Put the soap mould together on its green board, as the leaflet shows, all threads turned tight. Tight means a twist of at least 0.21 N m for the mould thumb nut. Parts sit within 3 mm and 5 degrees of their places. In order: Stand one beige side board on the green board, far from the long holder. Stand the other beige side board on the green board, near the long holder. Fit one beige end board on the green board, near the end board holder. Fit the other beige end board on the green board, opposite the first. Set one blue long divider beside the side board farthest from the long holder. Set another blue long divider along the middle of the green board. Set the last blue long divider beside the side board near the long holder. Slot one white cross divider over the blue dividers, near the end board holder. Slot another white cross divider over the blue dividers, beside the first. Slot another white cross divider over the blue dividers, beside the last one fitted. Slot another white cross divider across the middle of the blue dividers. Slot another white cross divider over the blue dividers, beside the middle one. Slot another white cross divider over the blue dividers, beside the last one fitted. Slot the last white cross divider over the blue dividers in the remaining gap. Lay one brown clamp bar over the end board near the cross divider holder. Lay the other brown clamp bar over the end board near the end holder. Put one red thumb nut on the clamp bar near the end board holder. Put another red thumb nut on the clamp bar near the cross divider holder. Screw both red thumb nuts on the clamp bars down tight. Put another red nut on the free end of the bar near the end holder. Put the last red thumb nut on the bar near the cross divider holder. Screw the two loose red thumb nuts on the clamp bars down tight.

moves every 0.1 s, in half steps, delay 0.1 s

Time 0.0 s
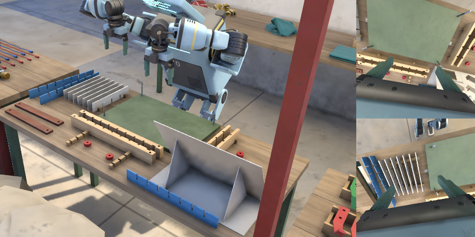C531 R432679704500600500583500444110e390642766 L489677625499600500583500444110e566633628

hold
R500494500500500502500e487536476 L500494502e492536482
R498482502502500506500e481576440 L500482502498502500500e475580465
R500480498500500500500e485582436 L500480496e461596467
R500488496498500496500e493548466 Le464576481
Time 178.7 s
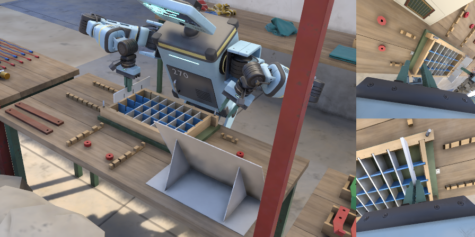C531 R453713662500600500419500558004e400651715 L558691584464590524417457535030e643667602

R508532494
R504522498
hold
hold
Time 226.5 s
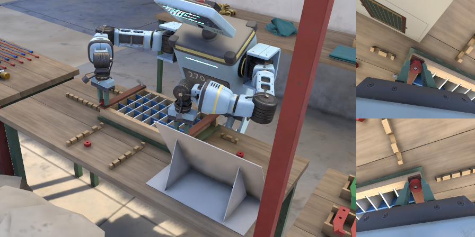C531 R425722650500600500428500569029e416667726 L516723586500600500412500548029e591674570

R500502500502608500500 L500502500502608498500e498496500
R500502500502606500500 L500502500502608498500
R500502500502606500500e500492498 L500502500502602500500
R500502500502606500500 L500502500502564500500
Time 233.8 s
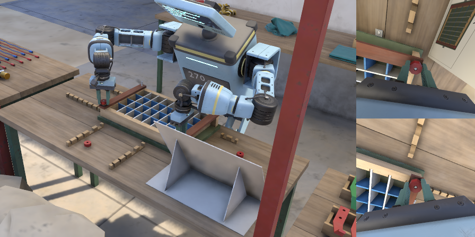C531 R425723650500600500401500514029e416667726 L516723586500600499439499420029e591676570

R500502498500604498500 L498500500502604498500
R500502498500602498500 L498500500504604498500
R500502498500602498500 L498500500502604498500e498494500
R500502498500604500500 L498500500502604498500
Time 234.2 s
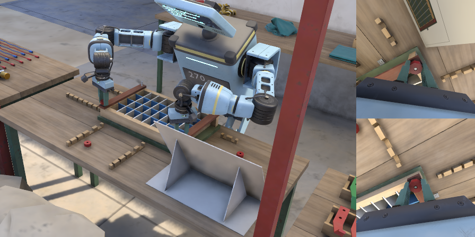C531 R425723650499600500440500580029e416667726 L516723586499600500401499487029e591675570

R500502500500604500500e500496500 L498500500502604498500
R500502500500602498500 L498500500502604498500
R500502498500602500500 L498500500502604498500
R500502498500604500500 L498500500502604498500e496492500
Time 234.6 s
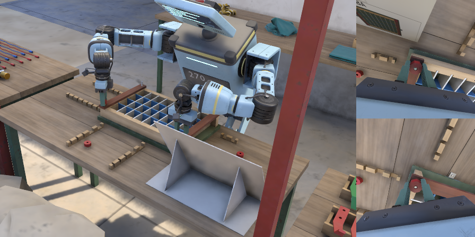C531 R425723650499600500514500599029e416667726 L516723586499600500420500560029e591675570

R500502498500604500500 L498500500502604498500
R500502498500604500500e500494498 L498500500502606498500
R500502498500580500500 L500500500500582498500
R500502498500538500500 L498500500500538498500
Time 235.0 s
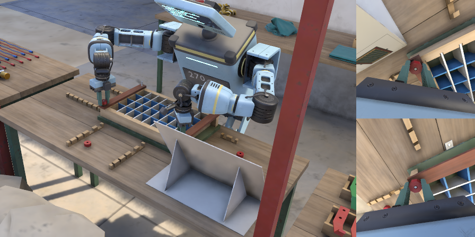C531 R425723650499600501582500557029e416666726 L516723586500600500490500599029e591674570

hold
hold
R500502498500498500510 L500500500500500500510
hold
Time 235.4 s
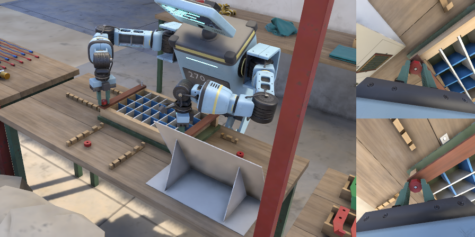C531 R425723650500600501584500554029e416666726 L516723586500600500494500600029e591674570

R500500500
L500500500
R500500500500494500500 L500500500500494498500
R500500500500456500500 L500500500500458500500
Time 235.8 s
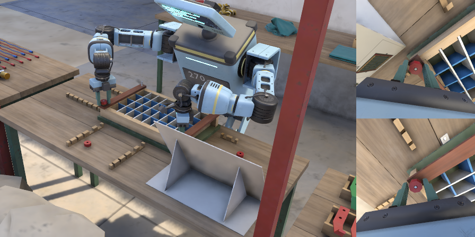C531 R425723650500600501584500555039e416666725 L516723586500600500493500600039e591674570

R500500500500416500500 L500500500500418500500e500498500
R500500500500400500500 L500500500500400500500
R500500500498398500500 L500500500498398500500
R498500500498398500500e500498504 L500500500498396500500
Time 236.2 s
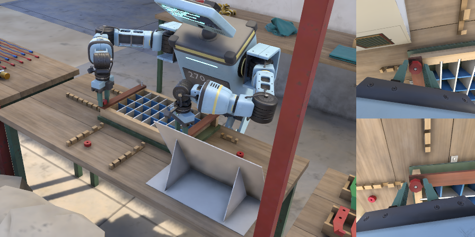C531 R425723650500600500528500596039e416667726 L516723586500600500430500572039e591674570

R498500500500398500500 L500500500500396500500e498498500
R500498500500398500500 L500500500500398500500
R502500500500396500500 L500500498498398500500
R500500500500396500500 L500502500498398498500
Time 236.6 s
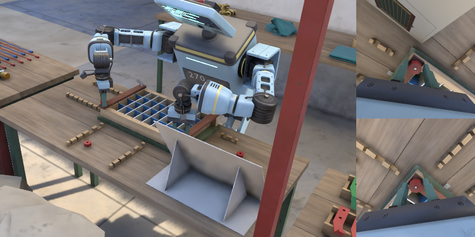C531 R425723650500600500461500592039e416667726 L516723586500600500401500511039e591674570

R500500500500398500500e500496500 L500500500500396500500e498500500
R500502500500398500500 L500500500500396500500
R500500500500398500500 L502500500498398500500
R500500500500398500500 L500500500498398500500
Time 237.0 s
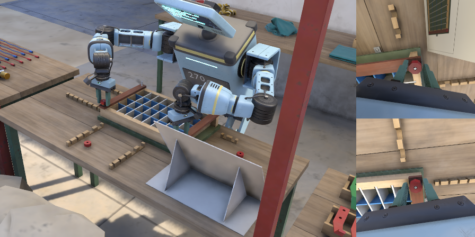C531 R425723650500600500404500528039e416667726 L516723586500600500429500430039e591675570

R500500500500396500500e500498500 L500500500500398500500e502498500
R500500500500396500500 L500500500500396500500
R500498500500398500500 L500500500498396500500
R500500500500398500500 L500500500500398500500
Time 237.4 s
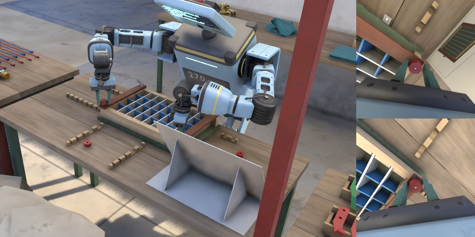C531 R425723650500600500408500461039e416667726 L516723586500600500490500401039e591675570

R500500500500396498500e500496500 L500500500500398500500
R500500500500396498500 L500500500500398500500
R500500500500398500500 L500500500498398500500e498500500
R500500500500398500500 L500500500498396500500
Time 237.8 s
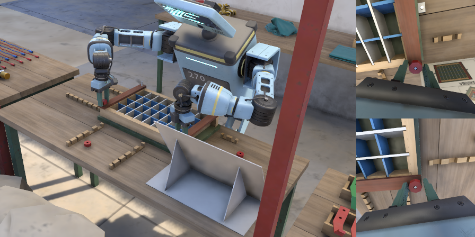C531 R425723650500600501472501404039e416667726 L516723586500600500570500428039e591677570

R500500500500396500500 L498500502500396500500
R500500500498396500500e500496502 L500500502500398500500e496502502
R500502500500398500500 L500500500498398500500
R500500500500398500500 L500500498498396500500
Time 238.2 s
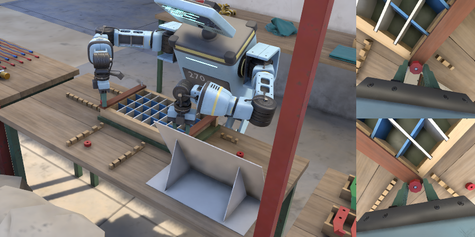C531 R425723650500600500548501412039e416667726 L516723586500600500600500499039e591677571

R500502500500396500500 L500502500500396500500e500504500
R500500500500398500500 L500500500500398500500
R500500500500406500500e500496500 L500500500498406500500
R500498500500440500500 L500500500498440500500
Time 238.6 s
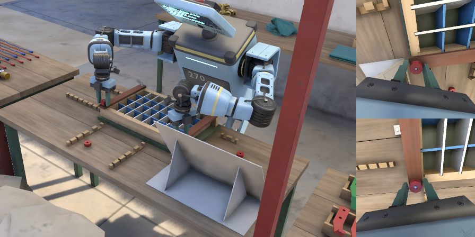C531 R425723650500600501595500470039e416668726 L516723586500600500573500568039e591679571

R500498500
hold
R500502500500500500461 L500500500500500500461
hold
